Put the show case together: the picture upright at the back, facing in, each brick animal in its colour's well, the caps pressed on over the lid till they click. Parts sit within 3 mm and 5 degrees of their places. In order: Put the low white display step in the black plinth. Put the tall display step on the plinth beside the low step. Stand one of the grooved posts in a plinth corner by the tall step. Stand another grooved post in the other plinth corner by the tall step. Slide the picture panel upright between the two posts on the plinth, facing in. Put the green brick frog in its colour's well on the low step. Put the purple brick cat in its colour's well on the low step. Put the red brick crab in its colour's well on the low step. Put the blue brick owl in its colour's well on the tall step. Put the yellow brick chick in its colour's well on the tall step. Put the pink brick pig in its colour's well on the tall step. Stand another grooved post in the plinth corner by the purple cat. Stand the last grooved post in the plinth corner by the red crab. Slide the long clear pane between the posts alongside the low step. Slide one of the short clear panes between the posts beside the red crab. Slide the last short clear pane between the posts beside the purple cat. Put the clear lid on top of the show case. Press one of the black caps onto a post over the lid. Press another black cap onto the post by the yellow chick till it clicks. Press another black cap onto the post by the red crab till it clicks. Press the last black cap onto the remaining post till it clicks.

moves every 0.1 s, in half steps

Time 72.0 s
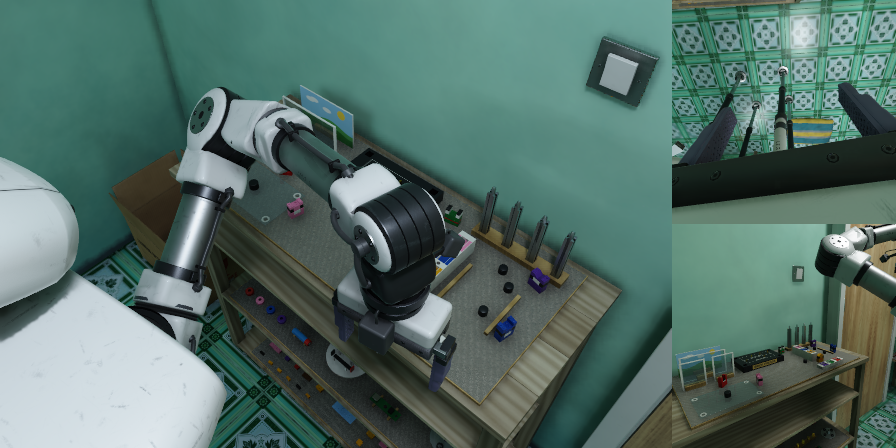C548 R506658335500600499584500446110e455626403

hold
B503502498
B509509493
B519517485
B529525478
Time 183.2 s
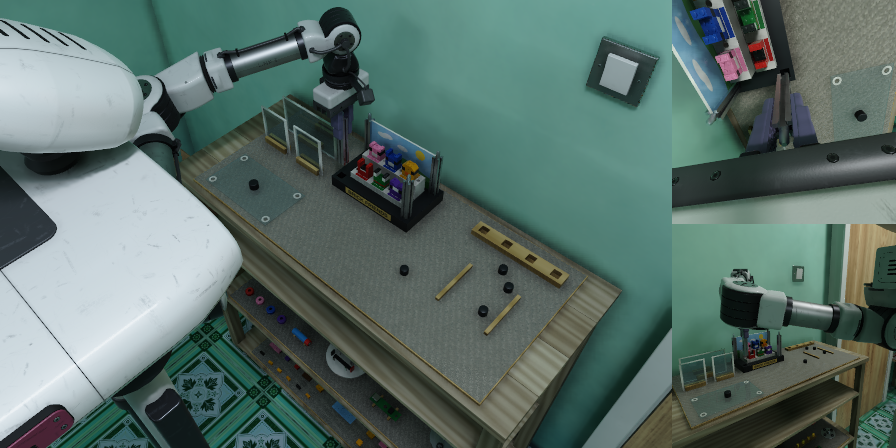C548 R490701485500600499431499428016e408655454

R489556508
R495536502
R498516499
hold
hold
R502506501500498500500
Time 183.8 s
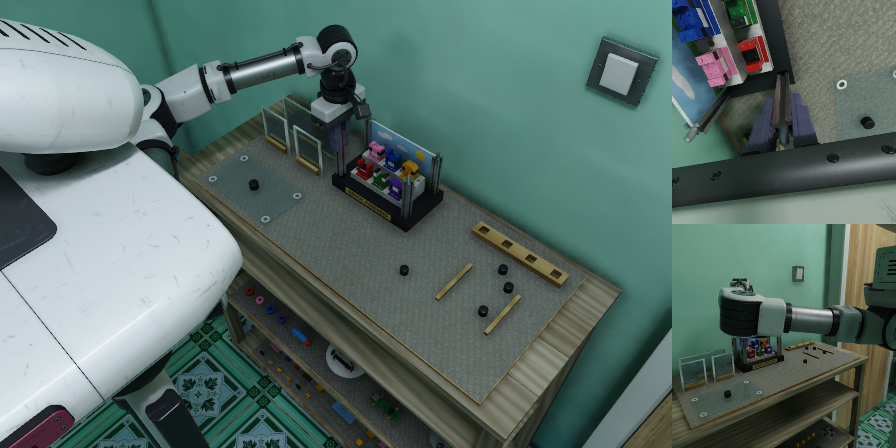C548 R489707485500600499431499428016e406660454

R502514501
R502518501
R500514500502500501500
hold
hold
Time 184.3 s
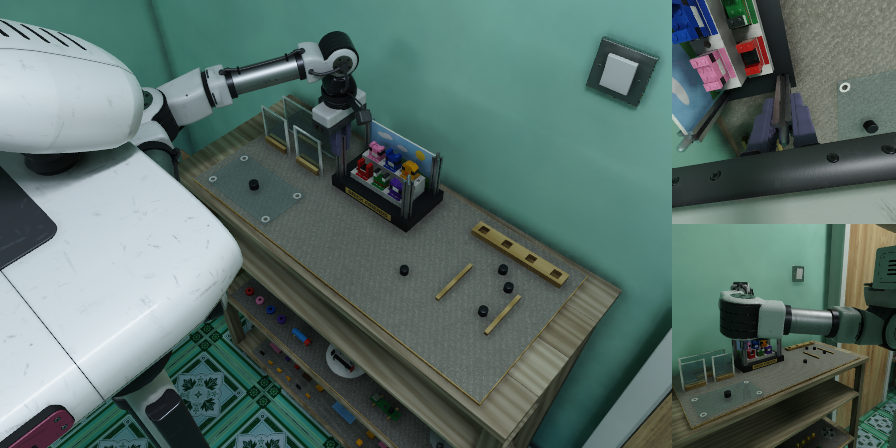C548 R489711485499600500432499427016e406662454

R500500500
hold
R500502500
R500508500
R500516500
R500518500
R500514500
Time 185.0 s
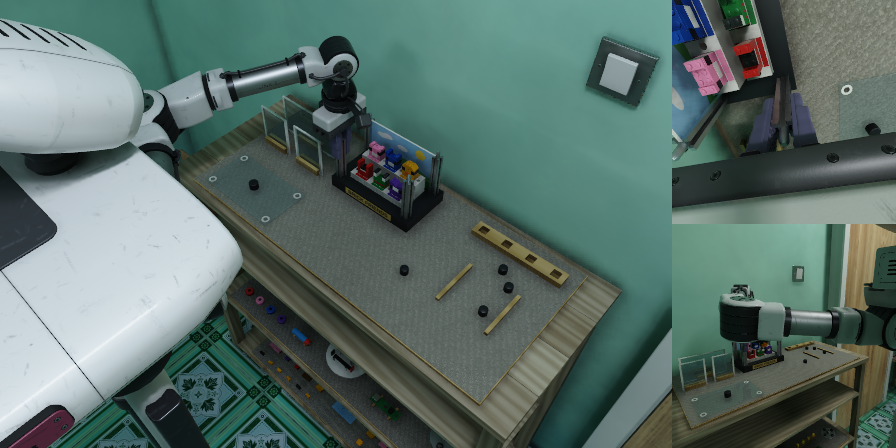C548 R489713485499600500432499427016e406663455

R500508500
hold
hold
R500502500500500500510
R500502500500500500505
hold
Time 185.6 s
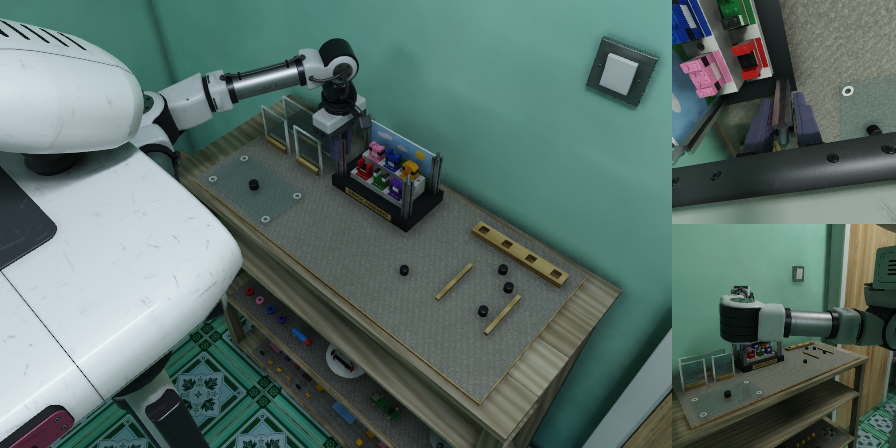C548 R489714485499600500432500427026e406664455

hold
hold
hold
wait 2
R500482500e503482499
R500462500
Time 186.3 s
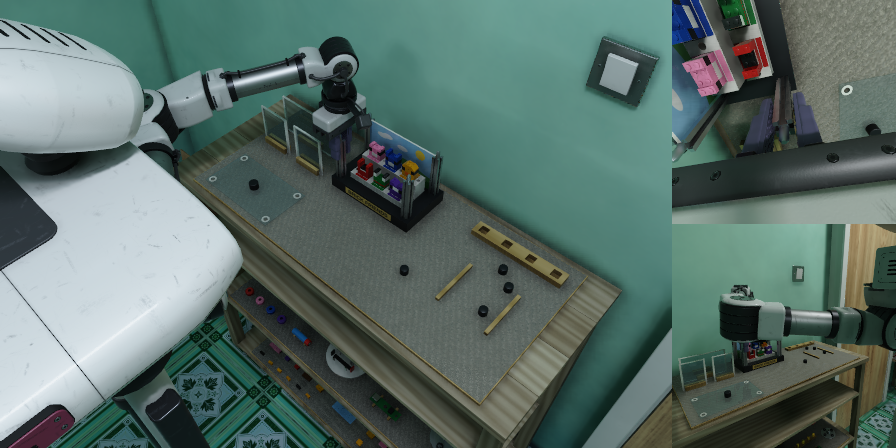C548 R489712485499600500432499427021e406663454

R499434502
R497418505
R486428524
R473454549e502474497
R459488578e498494499
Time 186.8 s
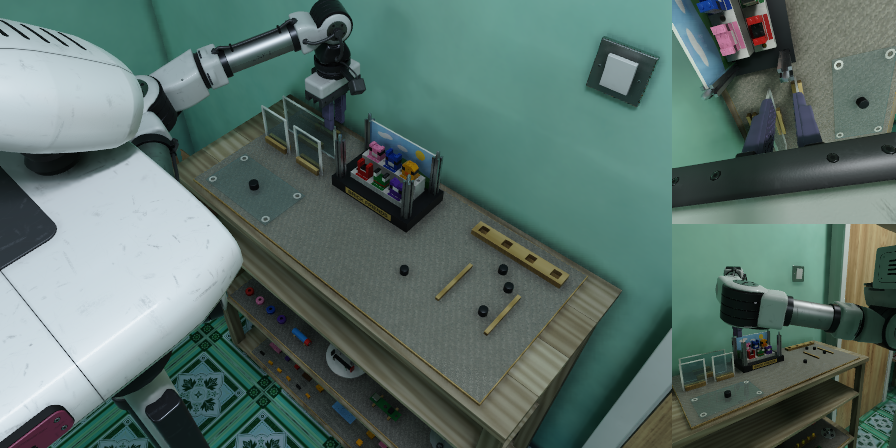C548 R486696492499600500432500427021e407655454

R449512595498502499497e499510502
R445528602e506518506
R447532599e510514506
R454532586e511514504
R462532568502502501500
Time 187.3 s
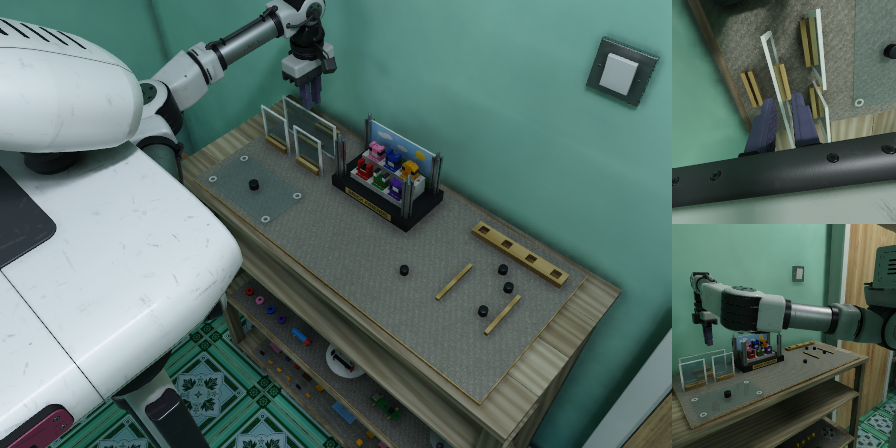C548 R472703516500600498431499428018e409658455

R479532541
R492528518
R498516503
hold
hold
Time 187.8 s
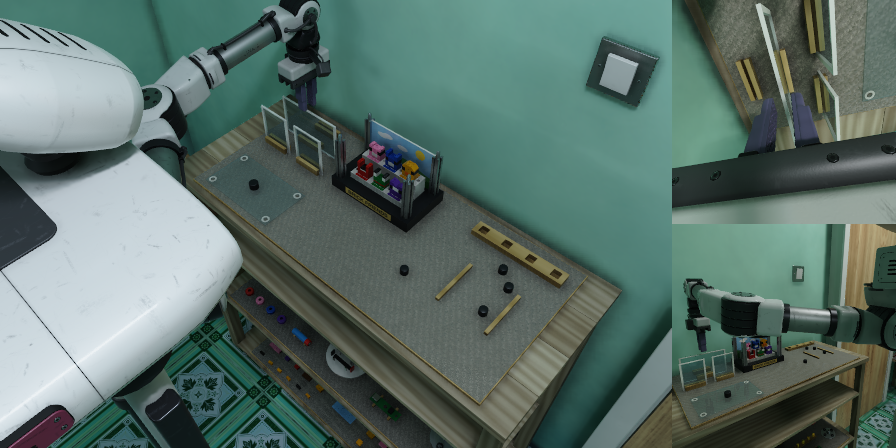C548 R470708520500600499430499428018e410661456

hold
R500512500
R500526500
R500540500
R502544501
R500538500e496516500
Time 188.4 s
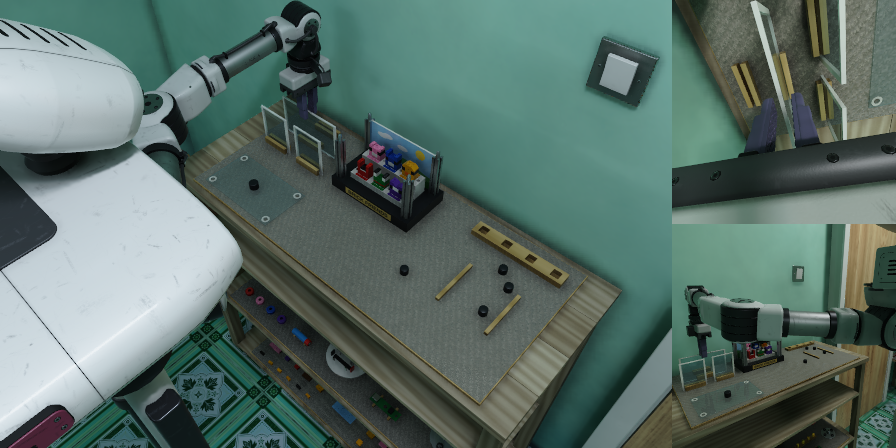C548 R471715520500600499430499428018e409665456

R500526500e495506497
R500512500
hold
hold
R500500500500500500482
hold
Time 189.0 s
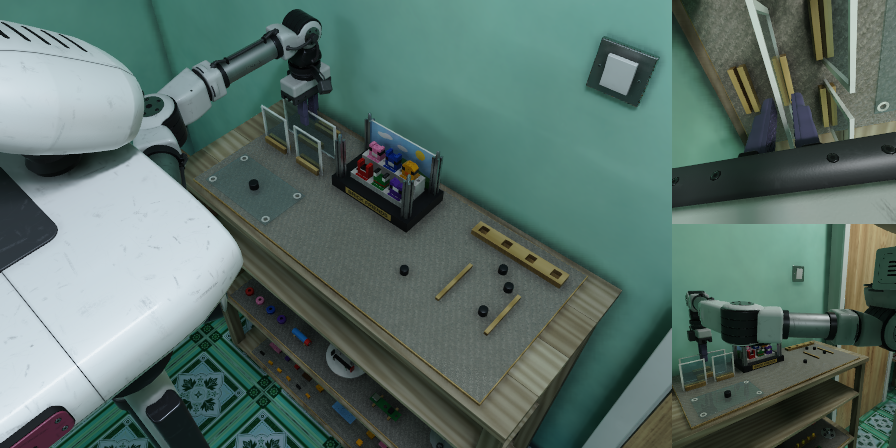C548 R471718520500600499430499428018e409666456

hold
hold
hold
hold
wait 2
R498482499
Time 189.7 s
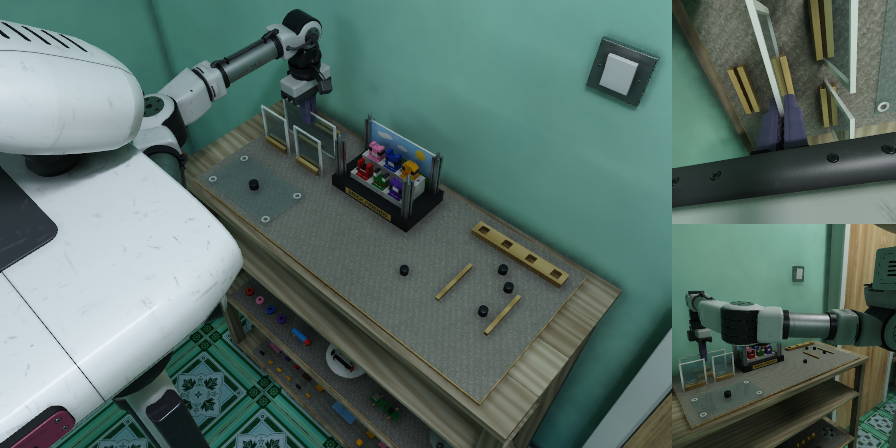C548 R471718520500600499430499428003e409666456

R501464498
R504444493
R512434482
R527426460e498458495
R542422441500498500500
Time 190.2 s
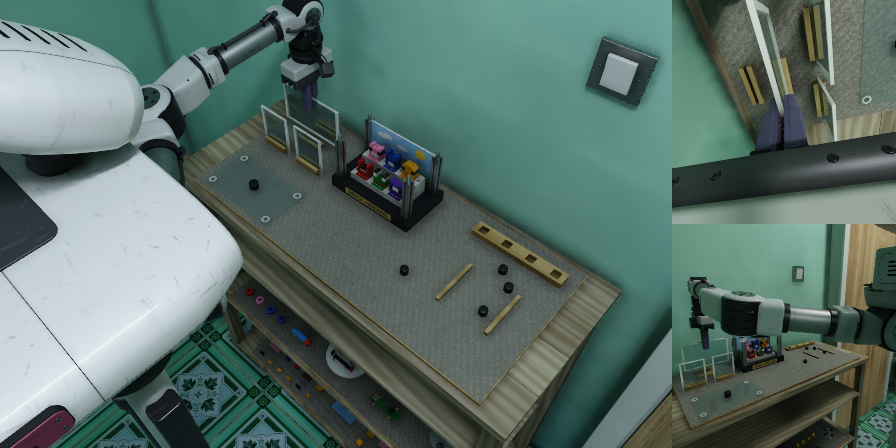C548 R473704516500600499430499428003e409659455

R551418430
R554418425
R555418423e516432488
R555418423e518424485
R557424419e523438488
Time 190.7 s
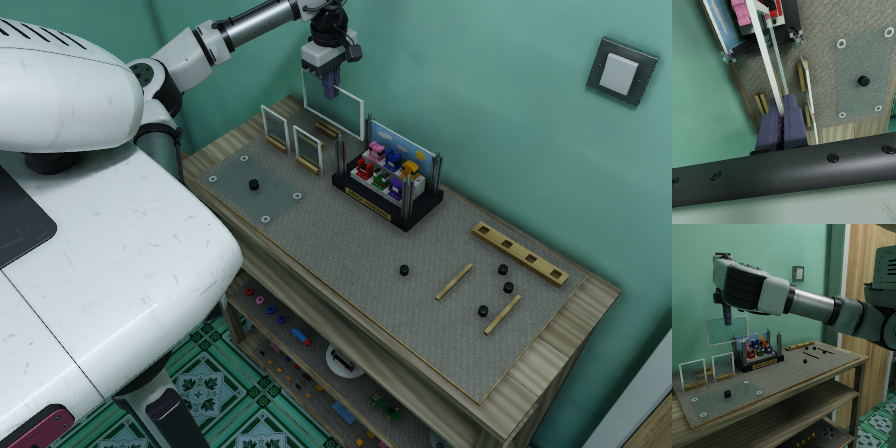C548 R487683497500600500431499427003e412645453

R562440413e527458492
R567468409e530472496
R565490408e530484500
R556508421e526494503
R543518439e520500505
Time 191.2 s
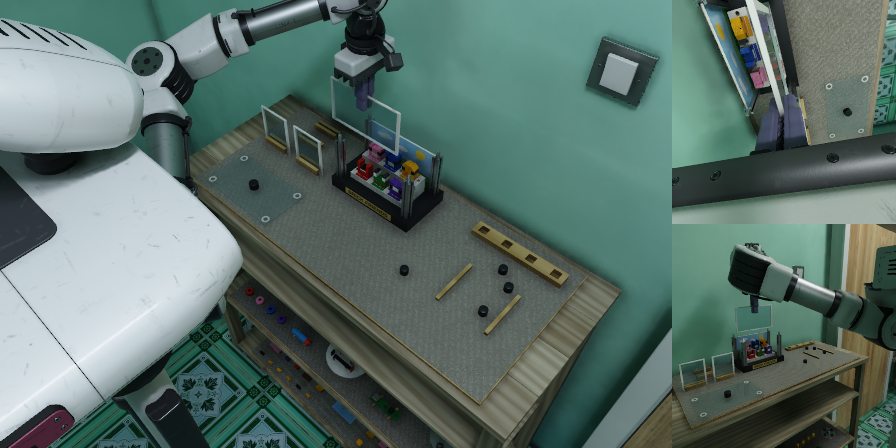C548 R503675474499600500431499428003e419638452

R524526465e510508506
R511526485e502512505
R501516498e498510503
R500506500e497504501
Re498498499
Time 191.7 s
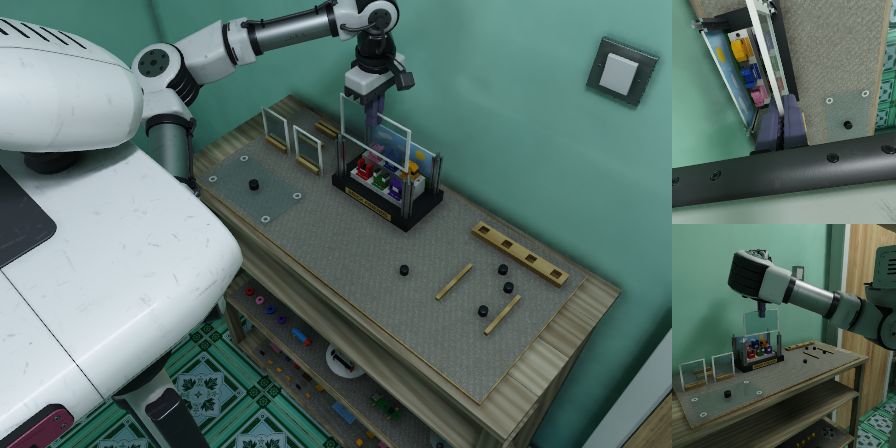C548 R506680470500600499431499428003e420640453

hold
R500500500500498500500
R499504502
R499510502
R499514502
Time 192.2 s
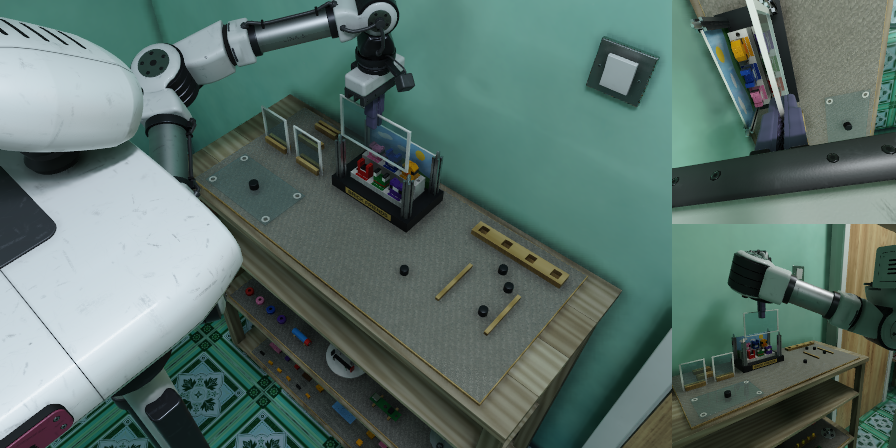C548 R506681470500600499432499427003e420640453

R500518500
R500520500
R500522500
R500522500
R500518500
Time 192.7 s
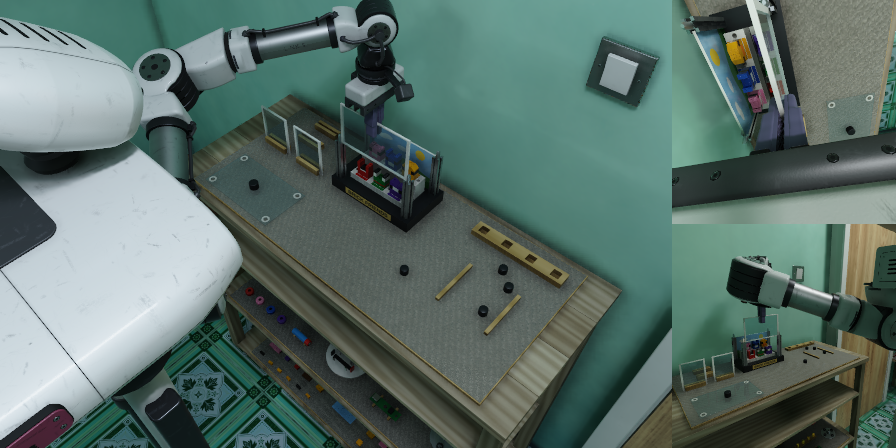C548 R506686470500600499432499427003e419643454

R500510500
hold
hold
hold
R500516500e496502500
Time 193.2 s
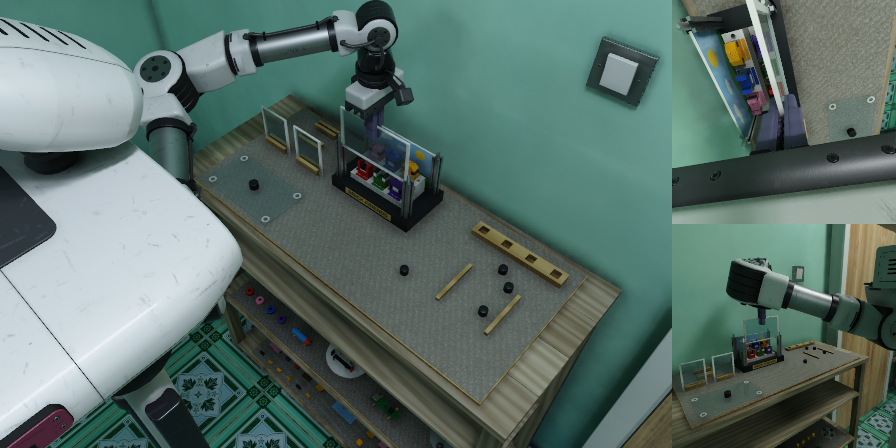C548 R506688470500600499432499427003e419644454

R500532500e495510502
R499548502e491520504
R499554502e494526506
R500558500e496528507
R500558500e494528506
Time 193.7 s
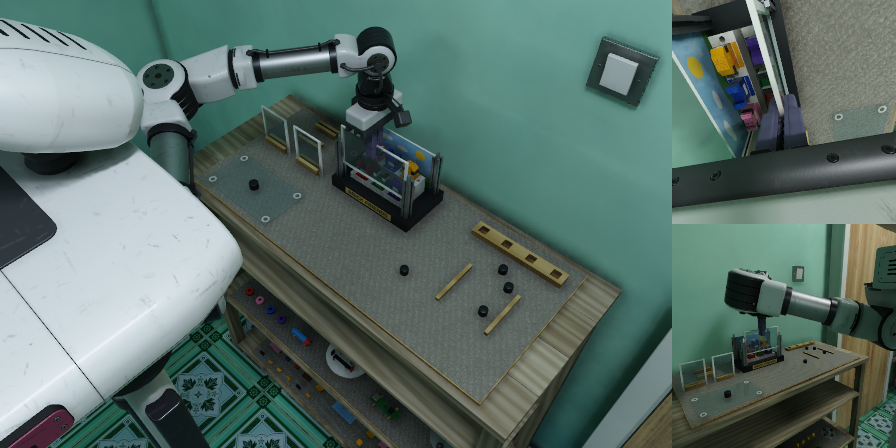C548 R506702470500600499432499427003e418649455

R500554500e493526505
R499548502e495522504
R500534500
R500520500
hold
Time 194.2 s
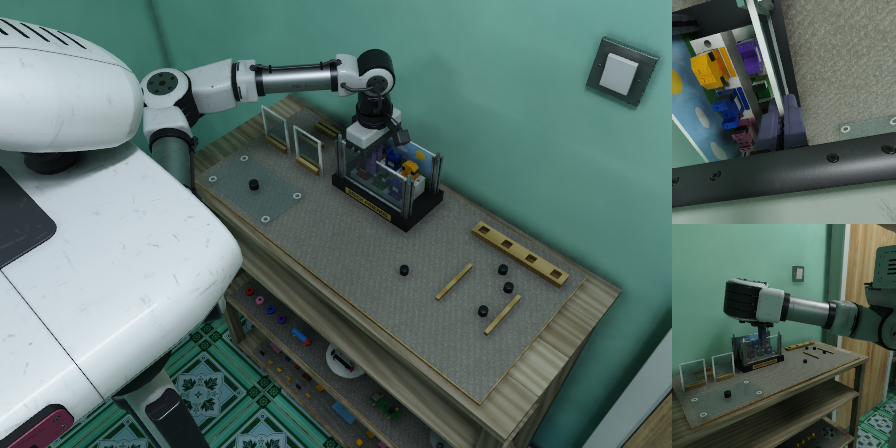C548 R506711470500600499432499427003e418654456

R500502500
hold
hold
R500500500500500500510
R500500500500500500509
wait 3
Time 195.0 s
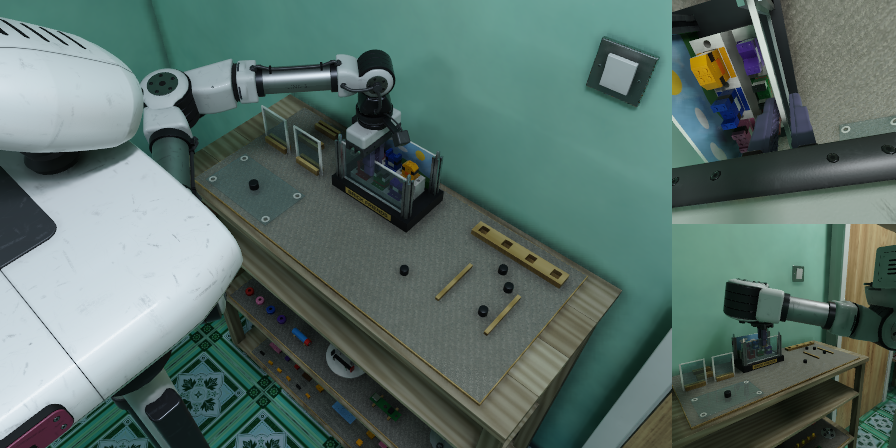C548 R506711470500600499432499427012e418654456

hold
hold
hold
R500482500
R497462501
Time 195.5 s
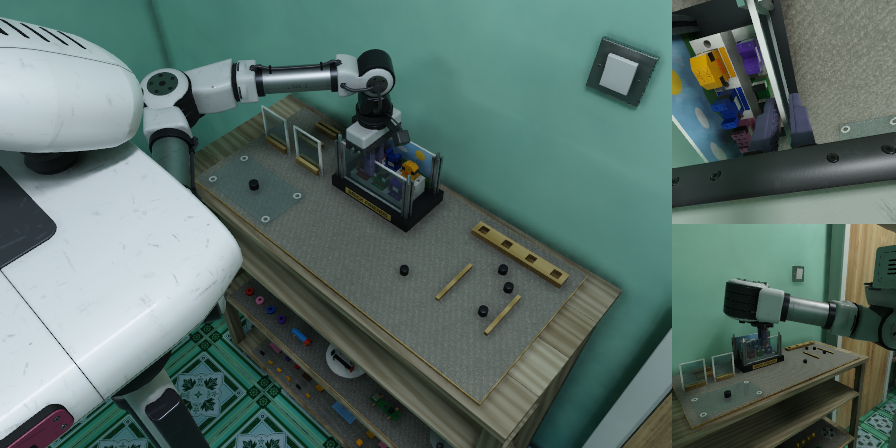C548 R506710470500600499432499427012e418653456

R493440505
R483432514e490466490
R457444536e471472486
R431466558500500500506e451488484
R413482573e443502484
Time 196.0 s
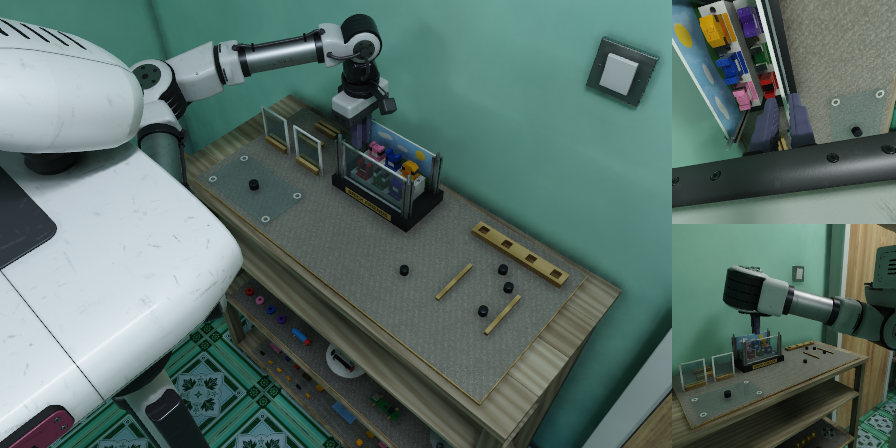C548 R498696477500600499432499427012e412648453

R408494579500502500500e443510484
R408514579e449516485
R412534575e456524489
R425544564e464528491
R442546550e473526494
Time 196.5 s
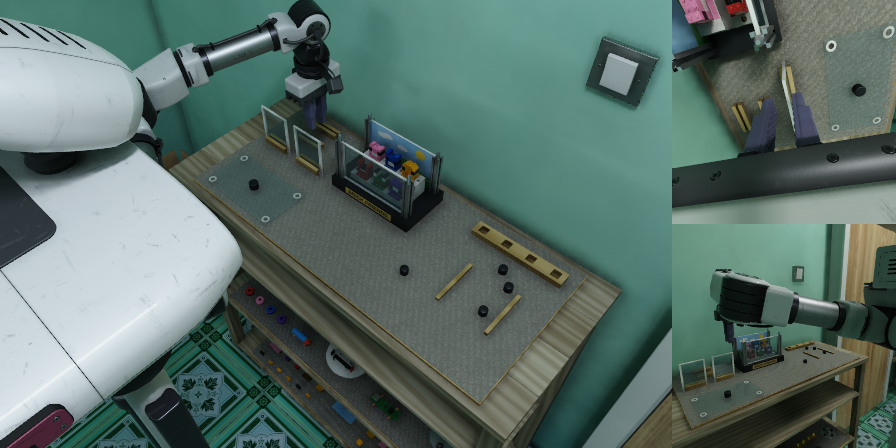C548 R475701496500600499431499428018e399652450

R466540529
R486530513
R496516503
R500506500
hold
hold
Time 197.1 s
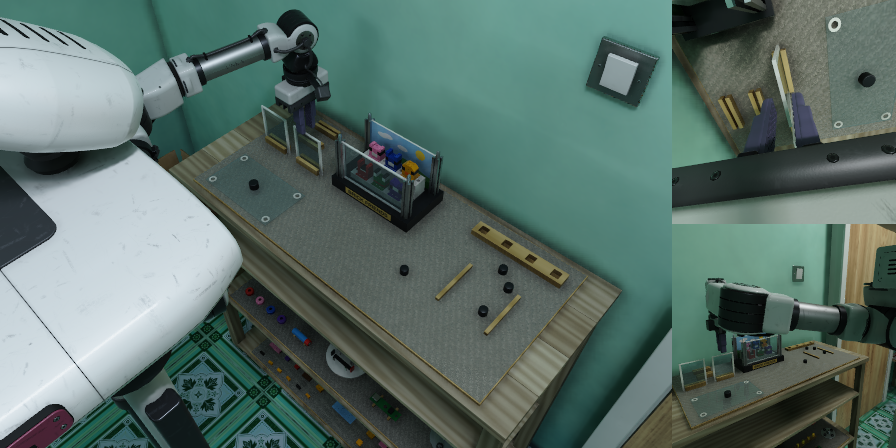C548 R470707500500600499431499428018e397656450

R500512500500502500500
R500526500
R500540500
R500544500
R500538500e501512503
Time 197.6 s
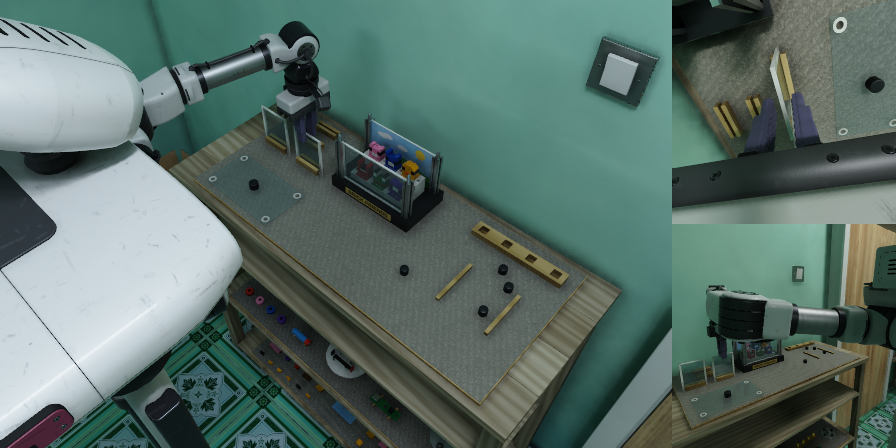C548 R471715500500600499430500428018e396660450

R500526500499500502500
R500512500
hold
hold
R500500500500500500482
hold
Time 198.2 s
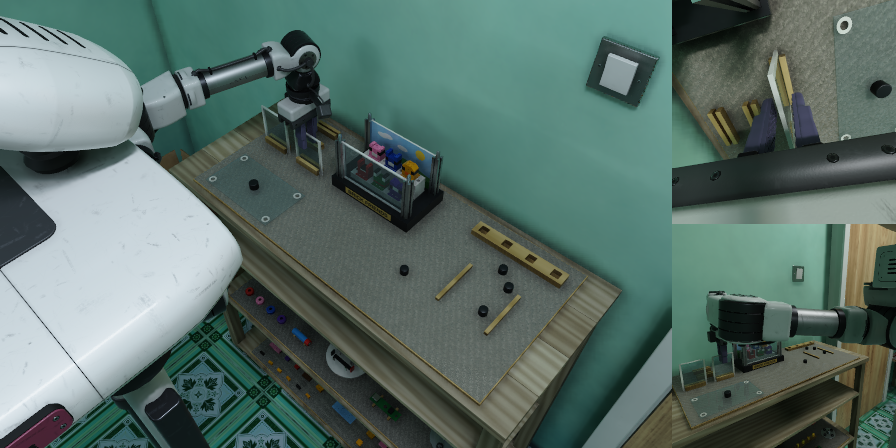C548 R471718500499600499430499428018e397661450

hold
hold
hold
hold
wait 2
R500484500
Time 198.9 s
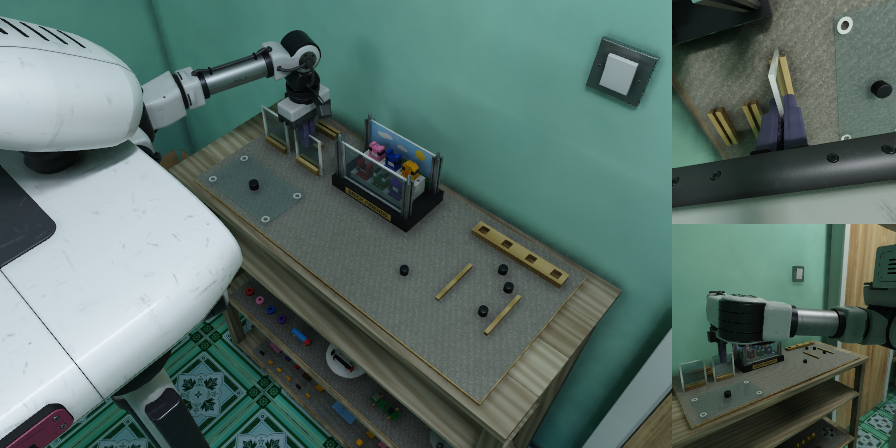C548 R471718500500600499430499428003e397661450

R501466498500498500500
R505446498500490500500
R514436496500478500500
R531428494500450500500e526454503
R547422490500424500500e539442504
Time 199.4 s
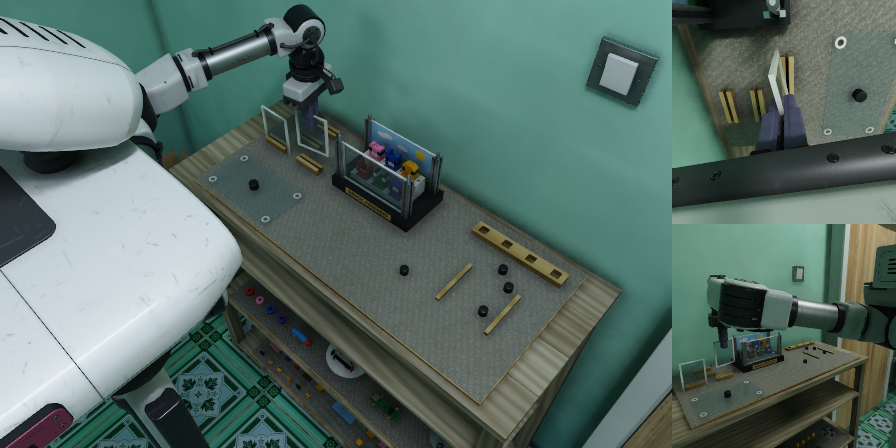C548 R474705499500600499445499417003e399654451

R555418487500410500500e548440504
R558418487500406500500e551446503
R557418488500404500500e552448502
R557420488500404500500e554448498
R555432487500408500500e551450494
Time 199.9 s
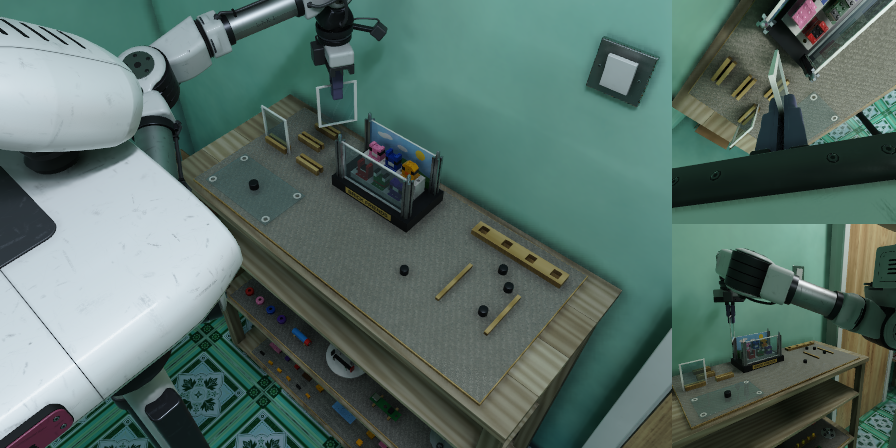C548 R488684496500600498525498403003e413640451

R550450489500414500500e545458493
R539476492500432500500e532474495
R528496495500450500500
R515514497500472500500
R505520498501488498500
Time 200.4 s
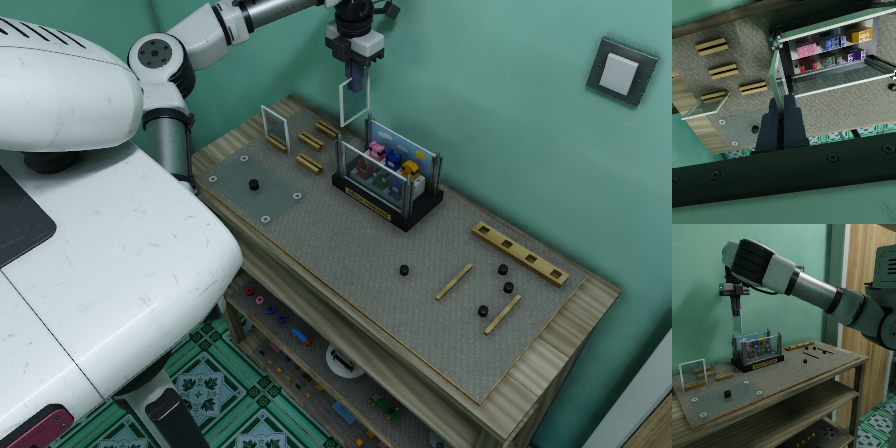C548 R497679494500600498572499431003e421634451

R501516498
R500506500
hold
hold
R498506499499500502500
R498514499
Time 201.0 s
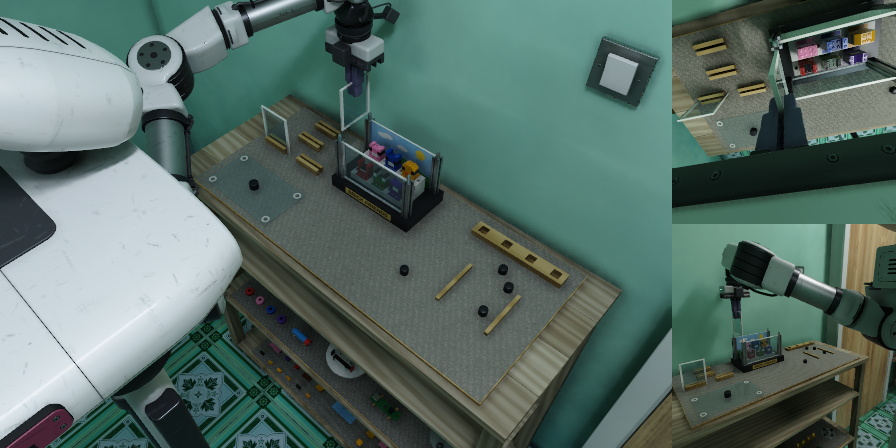C548 R497681494500600498573499431003e420635451

R500518500501500503500
R499518502
R500520500
R500524500
R500522500e496504500
